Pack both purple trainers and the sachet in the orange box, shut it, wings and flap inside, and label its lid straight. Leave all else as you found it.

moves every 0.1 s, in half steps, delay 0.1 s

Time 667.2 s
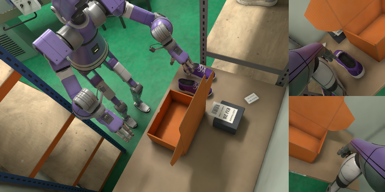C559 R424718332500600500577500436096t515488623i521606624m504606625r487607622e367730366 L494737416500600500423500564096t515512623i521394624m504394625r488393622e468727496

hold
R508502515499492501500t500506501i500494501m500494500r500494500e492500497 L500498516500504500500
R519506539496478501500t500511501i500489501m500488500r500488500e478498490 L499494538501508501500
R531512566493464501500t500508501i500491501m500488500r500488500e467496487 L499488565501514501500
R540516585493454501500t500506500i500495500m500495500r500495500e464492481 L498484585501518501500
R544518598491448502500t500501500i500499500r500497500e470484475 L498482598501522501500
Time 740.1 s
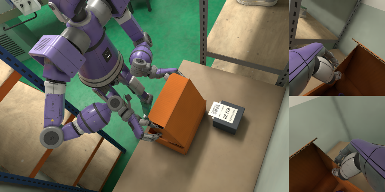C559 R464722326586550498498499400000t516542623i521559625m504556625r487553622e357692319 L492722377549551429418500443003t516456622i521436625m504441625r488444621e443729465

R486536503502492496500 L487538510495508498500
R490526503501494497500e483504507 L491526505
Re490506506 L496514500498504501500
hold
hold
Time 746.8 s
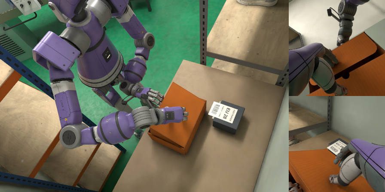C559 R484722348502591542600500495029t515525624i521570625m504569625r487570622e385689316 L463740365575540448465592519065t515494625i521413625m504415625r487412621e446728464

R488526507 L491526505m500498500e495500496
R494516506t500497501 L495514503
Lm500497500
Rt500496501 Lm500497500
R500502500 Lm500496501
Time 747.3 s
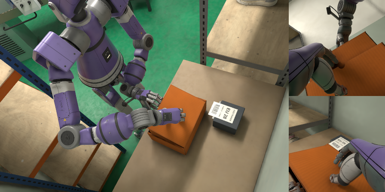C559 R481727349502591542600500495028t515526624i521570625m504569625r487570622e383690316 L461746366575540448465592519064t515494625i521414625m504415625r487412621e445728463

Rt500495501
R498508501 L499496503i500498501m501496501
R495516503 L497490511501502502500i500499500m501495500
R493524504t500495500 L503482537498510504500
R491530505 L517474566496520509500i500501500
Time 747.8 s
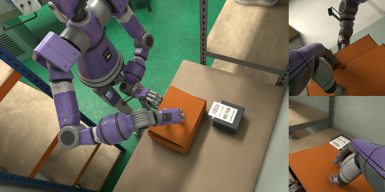C559 R481729349502590542600500495029t515525625i521570625m504569625r487570622e382691317 L460744368574541447464591520066t515494625i521412626m505413625r487412621e445728465

R493532504 L536468583501522518500
R495526503 L549464587509518527500m499501500e572446618
R497520502t500501500 L557462585518512536500m499502500e569432610
R498516501t500503500 L562462580525506541500m499503500e562424601
L570472566525504543500m500502500e558418582
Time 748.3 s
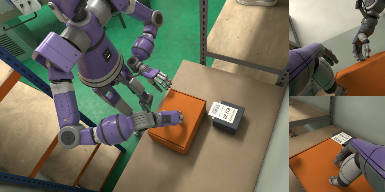C559 R479736350502591542600500495033t515522624i521570625m504569625r487570621e380693318 L471736390553561441447578533067t515494625i521413626m504411625r487412621e461717492

L576486549522504547500
L581512514515500547500
L583536480508496546500
Rr501499500 L580552459502494545500
L578554451498494540500e532492454
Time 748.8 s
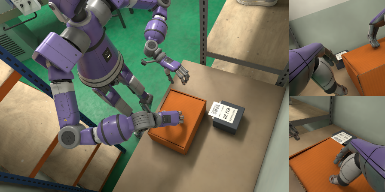C559 R479736350503591542600500495030t515524624i521570625m504569625r487570621e380694318 L491739395521585451421545543066t515494625i521413626m504413625r487412621e474700504

L563548457498494533500e526494457
L550540467499496526500e520498463
L527522482499498514500e509500479
Rr499501501 L508508493e502500492
hold
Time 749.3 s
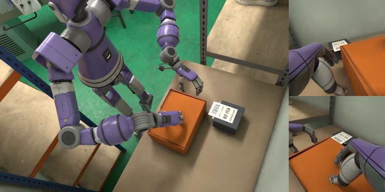C559 R479736350502591542600500495030t515524625i521570625m504569625r488569621e380694318 L503749386503587450412525540066t515494625i521413626m504413625r487412621e480699494

hold
hold
hold
R499482498t500497500i500503500m500503500r500504500 L497502495
R499464498r500505500 L494504490
R500450500r500503499 L492504482
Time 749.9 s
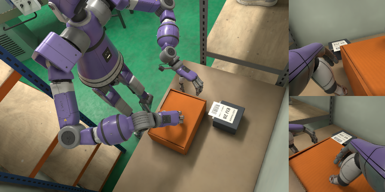C559 R479735350502591542600500495031t515524625i521570625m504570625r487570622e380693318 L503749386503587451412526539066t515494625i521413626m504413625r487412621e480699493

R500456500 L490504478
R500472500r500499500 L490504478
L489502481
L490500483
L489500481t501498500m500501500
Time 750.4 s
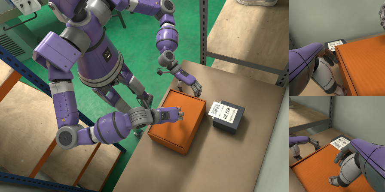C559 R479726350502591542600500495036t515521624i521572625m504572625r487573622e381690316 L500750381503587451412526539066t514494625i521413626m504413625r487412621e480702489

L491500480t501493500i500503500m500502500
L491500480t501491500i500504500m500503500
L490500483i500504500m500502500
L493500488t501498500i500502500
L496500493t501502500i500499500m500499500
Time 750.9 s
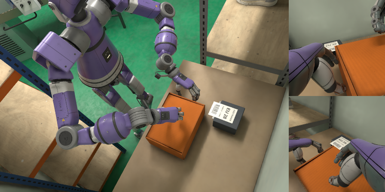C559 R479726350502591542600500495036t515521624i521572625m504572625r487573622e381690316 L497750376503587451412526540056t515487625i521416626m504415625r487412621e479704484

Lt501504500
Li500498500m500498500
Lt501504500i500498500
R503500501 L502500503e506494503
R515500505495504498500 L509494520t501503500e508486518
R528502509488510495500 L518488540501502497500i500499500e508478539
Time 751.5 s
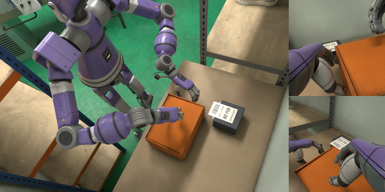C559 R479726350502590543600500495036t515521624i521572625m504572625r487573622e381690316 L497750375503587451412526540061t515490625i521415626m504413625r487412621e479704484

R543502515483514491500 L518480561504512486500t500503500i500498500m500499500e505466562
R555504519482518489500 L513480571506522478500e502458577
R558502520480520489500 L506478570508528473500e498456577
R558504520480520489500 L501480566508530470500e495456572
R559502519480520489500 L501478566507530468500
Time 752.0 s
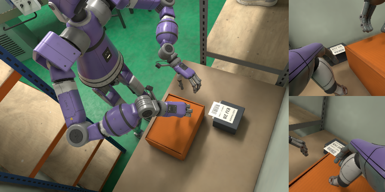C559 R491727353513595529598491482036t515521624i521573625m504572625r487573622e390695320 L501746390509588453422536552066t515493625i521413626m504413625r487412621e480695499

R560502521480520489500 L501480566508530470500
R558504522478520490500 L500482564508530470500
R558506520478520490500e555518545 L499482563509528472500
R559504519479520487500e556516546 L498484554507524475500
R559504519479520487500 L500488541505518481500
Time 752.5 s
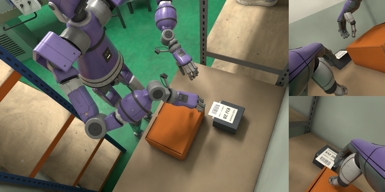C559 R507728358526596507592478468036t515521624i521573625m504572625r487573622e405701330 L501740408522587456452549573066t515494625i521413626m504413625r487412621e476683517

R558508520480520489500 L499496523504510491500
R559504519480520489500 L502496508501504497500
R551506517482518492500
R540504514486514492500
R521502509
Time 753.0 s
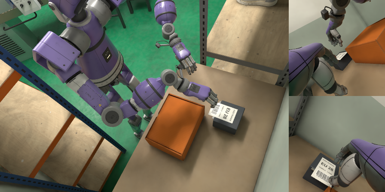C559 R523729362534593485582463457036t515521625i521573625m504572625r487573622e419705345 L502738414526586456463551578066t515494625i521413626m504413625r487412621e474679522

R506502503497502499500
hold
hold
R499514498
R499528498
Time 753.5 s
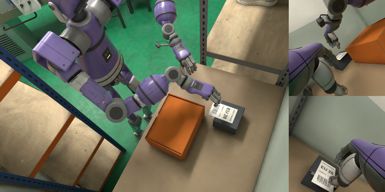C559 R526729362535592481580460456036t515521625i521573625m504572625r487573622e421705348 L502738413525586456463551578066t515494625i521413626m504413625r487412621e474679522

R499540498
R500542500
R500542500e493508504
R500540500e496506505
R499536498e496506505
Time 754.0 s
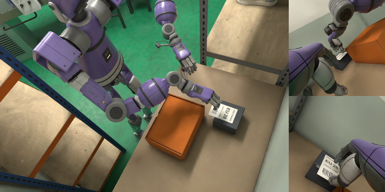C559 R526739362535592481580460456036t515521625i521573625m504572625r487573622e420707349 L502738413525586456463551578066t515494625i521413626m504413625r487412621e474679522

R500532500
R505524497
R510518494
R512510493
R512504493
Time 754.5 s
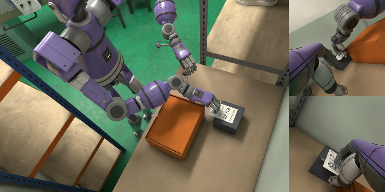C559 R527747361535592481580460456036t515521625i521573625m504572625r487573622e420708351 L502738413525586456463551578066t515494625i521413626m504413625r487412621e474679522

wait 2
R500500500
hold
Rt500503500i500498500m500497500r500497500
R500498500t500506500i500496500m500495500r500495500
Ri500496500m500495500r500495500
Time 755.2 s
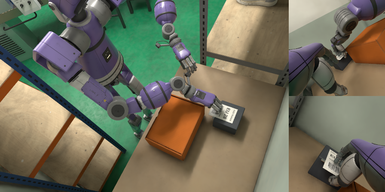C559 R528747361535592481580460456034t515522625i521572625m504571625r487571622e421708352 L502738413525586456463551578066t515494625i521413626m504413625r487412621e474679522

R502496499t500505500i500496500m500494500r500495500
R502496499t500505500i500496500m500494500r500495500
R502494499i500496500m500494500r500495500
Rt500504500i500496500m500494500r500495500
R502496499t500504500i500495500m500494500r500495500
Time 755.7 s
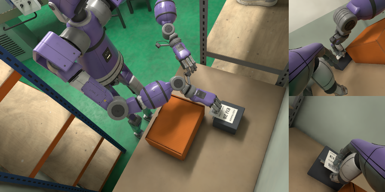C559 R529746360535592481580460456018t515530625i521565625m504562626r488563622e421708352 L502738413525586456463551578066t515494625i521413626m504413625r487412621e474679522

R502496499t500505500m500494500r500495500
Rt500505500i500495500m500494500r500494500
Rt500505500i500495500m500499500r500494500
Rt500506500i500495500r500494500
Rt500501499i500495500r500495500
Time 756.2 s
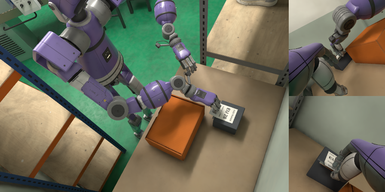C559 R529745360535591481580460456008t515534625i521558625m503557627r487555622e421707352 L502738413526586456463551578066t515494625i521413626m504413625r487412621e474679522

Ri500495500
R502494499t500503499i500497500m501498499r500499499
R502484499t500510498i500498499m501497499r500498499
R505474497t501512497i500498498m500497498
R510466494t500510497i500497498m500497499
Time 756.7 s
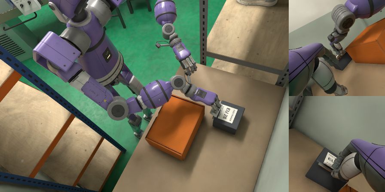C559 R529743360535592481580460456001t515539624i521554625m504555625r487552621e422707351 L502738413525586456463551578066t515494625i521413626m504413625r487412621e474679522

R514460492i500495498m500497499
R518456492t500506498i499493498m500496499
R522452490t500507497m500496498r500499500
R521444488t501508497i499494497e522470490
R517438490t501510497i500493497m500496498e520468486
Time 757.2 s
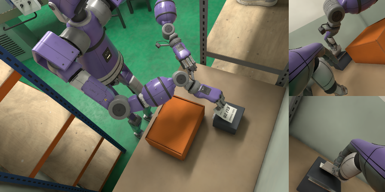C559 R534732358535592481580460456000t515542623i520553625m504554625r487550621e425703350 L502738413525586456463551578066t515494625i521413626m504413625r487412621e474679522

R508434493r501499500e514472488
R487428501499500498500e501482481
R465428506497500495500m501496498e484492472
R432452497494502485500e451518459
R406470484488502475500e417536446
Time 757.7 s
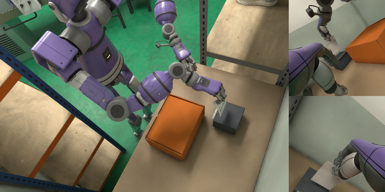C559 R530714357538590479579457457000t515543623i521553625m504554625r488549621e427697345 L502738413525586456463551578066t515494625i521413626m504413625r487412621e474679522

R389490475486502471500e395544445
R387496475487502468500e387538451
R389504475487502468500e383532461
R388512476487502468500e376524467
R388516476485504469500e375514474
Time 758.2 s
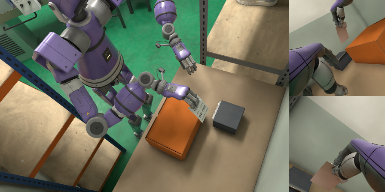C559 R502711351560573468563432462000t515543623i521553625m504554625r488549621e400706332 L502738413525586455463551578066t515494625i521413626m504413625r487412621e474679522

R393514478485504469500e382504479
R407514482487502473500
R428514486491500480500
R461506492495500487500
R486504496
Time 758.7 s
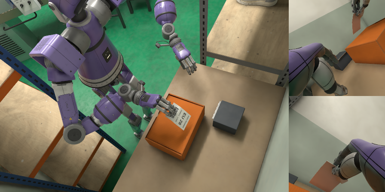C559 R479713346574554460545416470000t515543623i521553625m504554625r488549621e373707327 L501738413525586455463551578066t515494625i521413626m504413625r487412621e474679522

L500502500
R500502500
Rt500508497i499492497m500495497
hold
R498504501498500501500 L501496493499500503500
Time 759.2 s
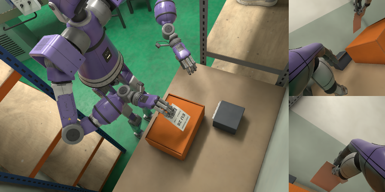C559 R479713346575553460543415470000t515542623i521553625m504554625r488549621e371707327 L501738413525586456463551578066t515494625i521413626m504413625r487412621e474679522

R498510501495498503500 L502488478498500505500
R497518502493496504500 L502480462496498509500
R495526503493496504500 L501474449495498512500
R495528503 L500470443495498515500
R495528503498498501500 L501468442495496516500
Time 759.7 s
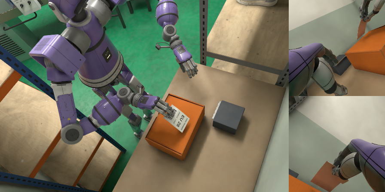C559 R478718346574553459546415475000t515542624i521553625m504553624r488549621e369707327 L501734404519586453458550576066t515494625i521413626m504413625r487412621e477680517

R495528503 L501472442495496516500e535494452
R493528504 L502474439495498516500
R493528504 L502476439495498516500
R491528505 L500480440495498516500
R490526506 L501484437494496517500
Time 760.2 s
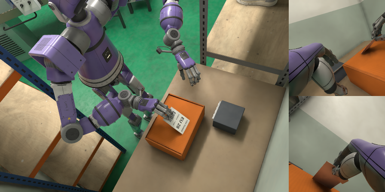C559 R476725347575553459547415475000t515542624i521553625m504553624r488549621e367708329 L501727388507586450449546572066t515494625i521413626m504413625r487412621e486679505

R488524507e498504504 L502490435494496517500
R490526506e499504503 L502494435494498517500
R490526503 L500498436494498517500
R490524506 L500500436494496517500
R491520505 L500502436495496515500
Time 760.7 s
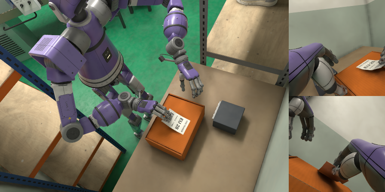C559 R473732349575553459547415475000t515542624i521553625m504553624r488549621e366710331 L501725371494584446440540569066t515494625i521413626m504413625r487412621e491682489

R495512503 L501504442495496515500
R498506501 L502504451495498512500e504504454
L500502468498498508500
R500500500
hold
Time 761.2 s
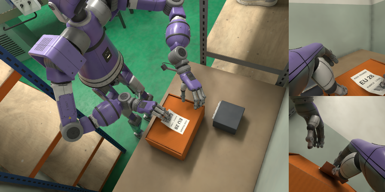C559 R473734349575553459547415475000t515542624i521553625m504553624r488549621e366710332 L500726358486581443434535566066t515494625i521413626m504413625r487412621e493684476

L501500502
hold
L496502489
R498502497500498500500 L488504470
R497502495500496500500 L479508450
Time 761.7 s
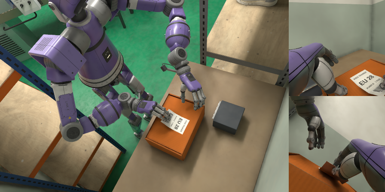C559 R472734349575553460547415475000t515542624i521553625m504553624r488549621e365710332 L500726357487581443434536566066t515494625i521413626m504413625r487412621e493684475

R497502495500496500500 L471512433
L467516426
R501502497 L469518430e483520429
L476522445e483518445
R500500500 L488526470e485520469
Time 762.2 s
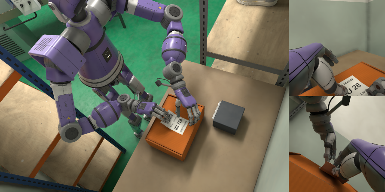C559 R472734348576553461547415476000t515542624i521553625m504553624r488549621e365709331 L492730340486581443434536566066t515494625i521412626m504413625r487412621e490690459

L494530490e487520489
L499524498
L500516500
hold
L498510501500500500500t498502500
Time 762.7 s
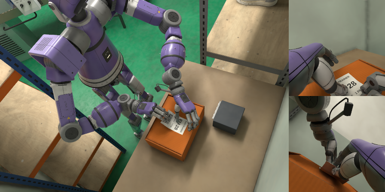C559 R472735348575553461547415476000t515542624i521553625m504553624r488549621e365709331 L491734337486581443434536566064t517492625i521412626m504413625r487412621e487693455

Lt497503500
L499508498t497504500
Lt496505500
hold
Rt500504499i500496499m500498499 Lt496505499
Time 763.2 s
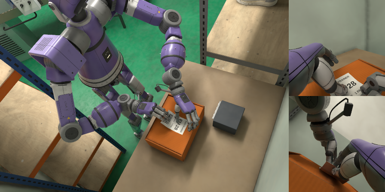C559 R472735348575553461547415476000t515542624i521553625m504553624r488549621e365709331 L491735337486581443434535566064t517491625i521412626m504413625r487412621e487693455

Rt499500500i500500501m500499500 Lt496506499
Rt500499500i500501500m500501500r500501500 Lt495506499
Rt500499500i500502500m500502500r500502500
Rt500499499i500503499m500503500r500503500 Lt495506500
Rt500498499i500504500m500504500r500504500 Lt495507500
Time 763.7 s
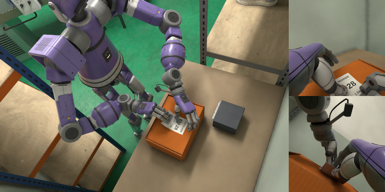C559 R472735348576553461547415476001t515538624i521554625m504554624r488550621e365709331 L491735337486581443434535566065t516492624i521412626m504413625r487412621e487693455

Rt500495499i500506500m500505500r500508500
Rt500495500m500505501r500509500 L499508503
Rt500496500m500504501r499508500 Lt495507499
Rt500498500i500502501
R497500502501500502500 Lt494508499
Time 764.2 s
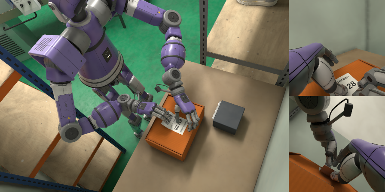C559 R472734348576553461547415476014t515531624i521560625m504560625r488561621e365709331 L491735337486581443434535566064t516492625i521412626m504413625r487412621e487693455

R492500502502500503500
R489500504503498505500 Lt494509499
R482500505505498509500
R477500508505500513500t500502500
R473498509507500517500t499503500 Lt493504499
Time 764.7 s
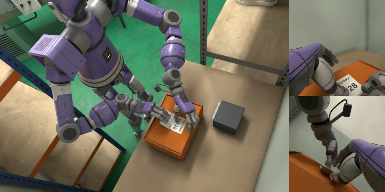C559 R470735349573558463552418474016t516530625i521561626m504561625r487562621e363708330 L491734337486581443434535566070t517498624i521412626m504413625r487412621e487693455

R473496509508500518500 Lt492500499
R477494508510500517500t499503499 Lt491497499
R483494507508500514500t499502499 Lt490495500
R490496503 Lt490494500
Rt500499500 Lt490494500
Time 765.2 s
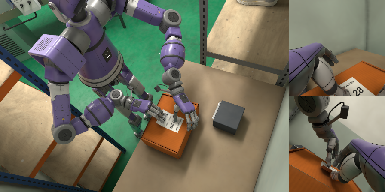C559 R464734352564569468562428469013t515533624i521561626m504561625r487562621e360705328 L490734337485581443433535566072t517500624i521412626m504413625r487412621e487693455

Lt490493500
Lt490493500
Lt490493499
Lt491494499
hold
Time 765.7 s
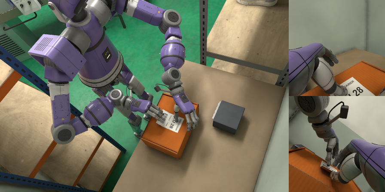C559 R464735351564569468562428469013t515532624i521561626m504561625r487562621e360704327 L490734337485581443433535566066t514493624i521412626m504413625r487412621e487693455

hold
Lt494499500
hold
Lt495500500
hold
R492498502 Lt495501500
R485496506
